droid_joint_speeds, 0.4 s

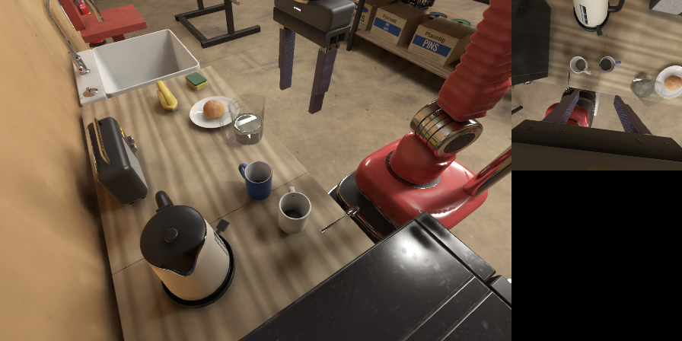R joints 18 2 83 0 95 -19, 451 -137 336, 0 1 -100, 3 -100 -1, 84. Camera 723 177 618, -28 -54 -79, -86 50 -4

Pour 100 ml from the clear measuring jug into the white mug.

[0.35, 0.36, -0.21, 0.00, -0.16, -0.37, 0.43]
